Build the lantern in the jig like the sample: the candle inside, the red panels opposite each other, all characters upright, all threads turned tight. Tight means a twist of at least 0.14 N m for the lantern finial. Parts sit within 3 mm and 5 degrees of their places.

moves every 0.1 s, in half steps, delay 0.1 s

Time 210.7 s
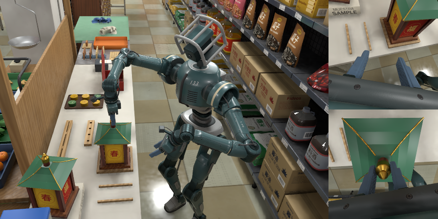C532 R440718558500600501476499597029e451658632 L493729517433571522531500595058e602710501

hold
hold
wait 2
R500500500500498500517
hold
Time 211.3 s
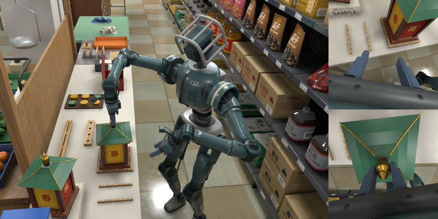C532 R440718558500600501466499594029e451658632 L493729517433571522531500595058e602710501

hold
hold
R500498500
R500482500
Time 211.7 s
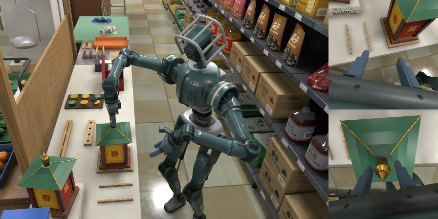C532 R440718558500600501466499594046e451658632 L493729517433571522531500595058e602710501

R500464500
R506444511
R512432525
R524448556
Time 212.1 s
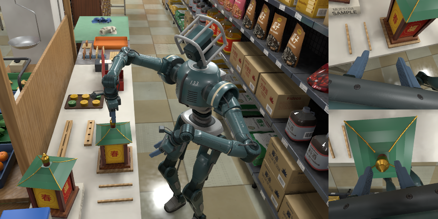C532 R441711559500600501465499594046e452655633 L493729517433571522531500595058e602710501

R537476584
R544490600e486474603
R545494602e492480602
R544496598e496488597
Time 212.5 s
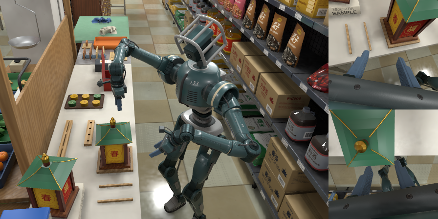C532 R448703575499600501466499594046e450649650 L493729517433571522531500595058e602710501

R539496591
R529498571
R520498547
R512500523
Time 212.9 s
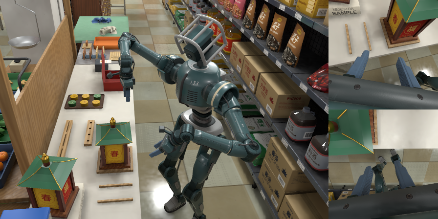C532 R456702594499600501466499594046e449647669 L493729517433571522531500595058e603710501

R505500507
hold
hold
R493502484
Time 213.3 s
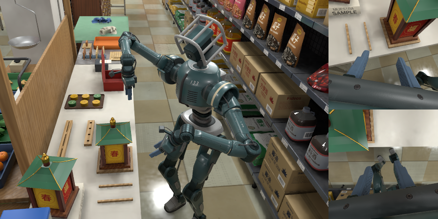C532 R457702597499600501466499594046e449648672 L493729517433571522531500595058e603710501

R484502466
R475502442
R468502425
R464504414
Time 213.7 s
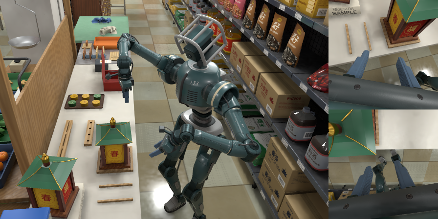C532 R453702588500600502466498594046e449648665 L493729517433571521531500595058e602710501

R461504409
R459504407e514510405
R459508408e520516406
R467526426
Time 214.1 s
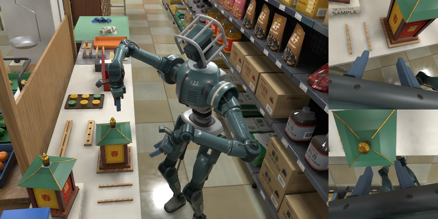C532 R445703568500600502466498594046e451649645 L493729517433571521531500595058e602710501

R476544446
R485550471
R496548491
R498542500
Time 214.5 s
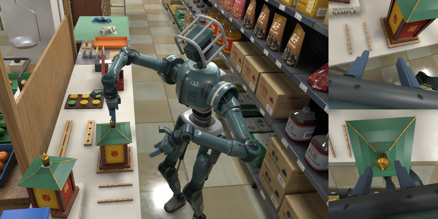C532 R440712558500600502465498594046e452656632 L493729517433571522531500595058e602710501

R500534502
R500518500
hold
R500500500
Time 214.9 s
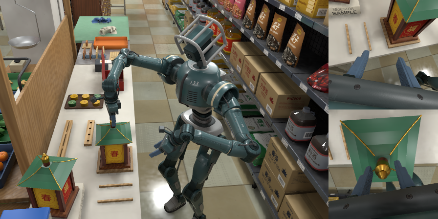C532 R440718558500600502465498594046e451658632 L493729517433571522531500595058e602710501

R500500500500500500472
hold
hold
hold
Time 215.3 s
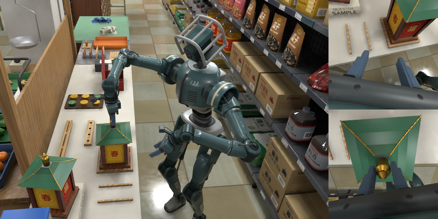C532 R440718558500600501465498594029e451658632 L493729517433571522531500595058e602710501

hold
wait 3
R500500500500506500500
R500500500500512500500
R500500500500514500500
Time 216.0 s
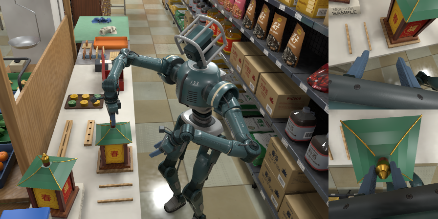C532 R440718558500600501467499594029e451658632 L493729517433571522531500595058e602710501

R500500500500514500500
R500500500500514500500
R500500500500514500500
R500500500500516500500
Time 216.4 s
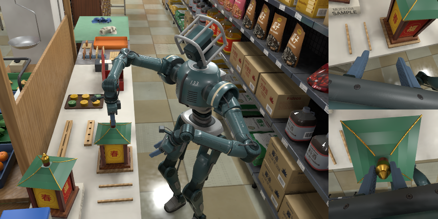C532 R440718558500600501476499597029e451658632 L493729517433571522531500595058e602710501

R500500500500498500500
hold
hold
hold
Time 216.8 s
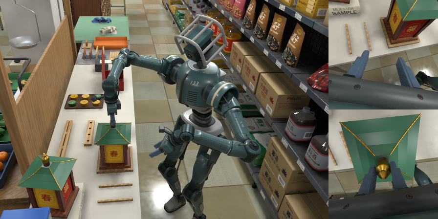C532 R440718558500600501478499598029e451658632 L493729517433571522531500595058e602710501

hold
R500500500500500500517
hold
hold
hold
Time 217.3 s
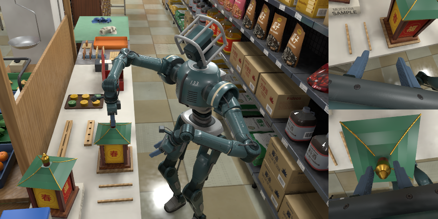C532 R440718558500600501478499598045e451658632 L493729517433571522531500595058e602710501

R500496500
R500478500
R502458502
R508440514
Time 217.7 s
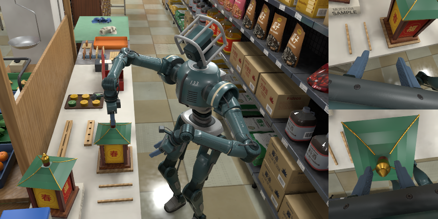C532 R440715558500600501478499598046e452657632 L493729517433571522531500595058e602710501

R514436531
R527454562
R538478589
R544490600
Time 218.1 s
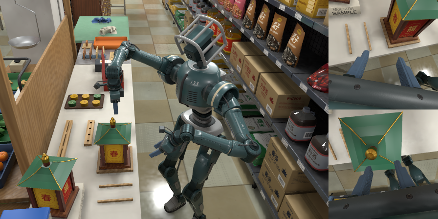C532 R445704568499600501478499598046e451651640 L493729517433571522531500595058e602710501

R544494600
R543496594e499488591
R540498587e502492584
R530498567e502498562
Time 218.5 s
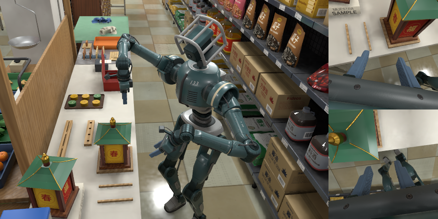C532 R454702589499600501478499598046e449647662 L493729517433571522531500595058e602710501

R518498544
R508500520502498498500
hold
hold
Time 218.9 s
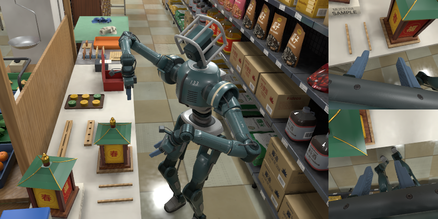C532 R457702597499600501477499597046e450647672 L493729517433571522531500595058e602710501

hold
hold
hold
hold
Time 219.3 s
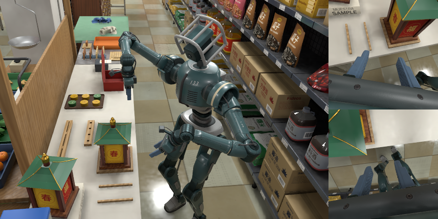C532 R457702597500600502477498597046e450647671 L493729517433571522531500595058e602710501

hold
hold
hold
hold
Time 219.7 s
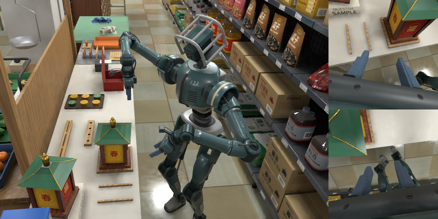C532 R457702597500600502477498597046e450647671 L493729517433571522531500595058e602710501

done
